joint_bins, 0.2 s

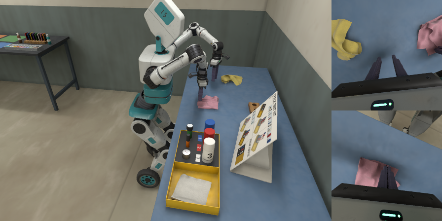R joints 129 8 -126 113 -58 53 71, 349 -26 19, 0 0 -100, -18 98 0, 2. L joints 123 39 -120 103 -66 78 34, 449 192 83, 0 0 -100, -37 -93 0, 40. Torso joints 280. Base. Camera 331 -1447 888, -14 81 -57, 99 16 -1

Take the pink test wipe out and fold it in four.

130 131 130 128 130 132 124 7 128 128 128 128 128 128 128 81 128 128 128 128
